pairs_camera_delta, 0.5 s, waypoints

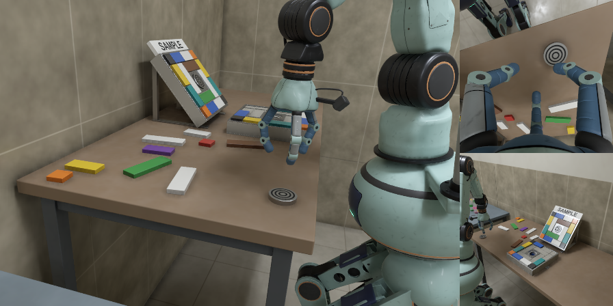R 120 -6 709, -6 93 37, -87 13 -48, 64, tips 0 -40 146, 35 20 147, -35 20 147. Base. Camera 328, 6 -93 -36

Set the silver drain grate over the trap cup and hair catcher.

position x=-5 y=+46 z=-31 rotation rx=-0.9 ry=+0.0 rz=-0.1 grip=-1 thumb thumb_x=+0 thumb_y=+0 thumb_z=+0 index index_x=+0 index_y=+0 index_z=+0 middle middle_x=+0 middle_y=+0 middle_z=+0 | base forward=+0 left=+0 turn_left=+0.0
